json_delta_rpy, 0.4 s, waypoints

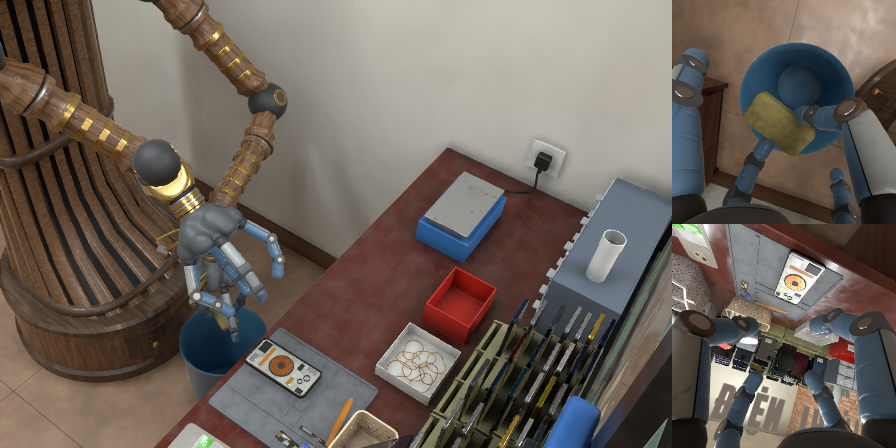R 801 -234 929, 74 1 -67, 25 93 28, 90, tips 0 -55 179, 55 0 178, 0 55 179, -55 0 179. L 512 -14 416, 18 -10 -98, -51 -86 -1, 45, tips 0 32 178, 118 0 177, 1 -33 178, -116 0 177. Camera 1329 -858 1922, -36 61 -71, 82 57 8

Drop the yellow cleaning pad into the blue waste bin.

{"right": {"position": {"x": -0.1, "y": 0.1, "z": 0.1}, "thumb": {"thumb_x": 0.0, "thumb_y": -0.1, "thumb_z": 0.0}, "index": {"index_x": 0.1, "index_y": 0.0, "index_z": -0.1}, "middle": {"middle_x": 0.0, "middle_y": 0.1, "middle_z": -0.1}, "ring": {"ring_x": -0.3, "ring_y": 0.0, "ring_z": -0.1}}, "left": {"position": {"x": 1.5, "y": 0.5, "z": -0.2}, "grip": 0.15, "thumb": {"thumb_x": 0.0, "thumb_y": -15.6, "thumb_z": -7.3}, "index": {"index_x": -0.3, "index_y": 0.0, "index_z": 0.1}, "middle": {"middle_x": -1.2, "middle_y": 23.8, "middle_z": -11.0}}}
